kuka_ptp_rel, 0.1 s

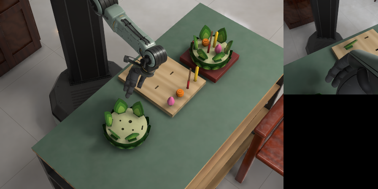R joints -22 31 60 -10 -110 -132, 582 114 124, 32 -50 -80, -85 22 -48, 36, tips 19 29 149, 30 84 150, 8 84 150, -14 48 79. Torso joints 828. Base. Camera 1549 -83 1480, -56 15 -81, 27 96 -1

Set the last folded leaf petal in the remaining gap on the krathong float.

PTP_REL {A1 -1.00, A2 -1.83, A3 3.32, A4 0.04, A5 0.70, A6 4.14}
GRIP(36.2)
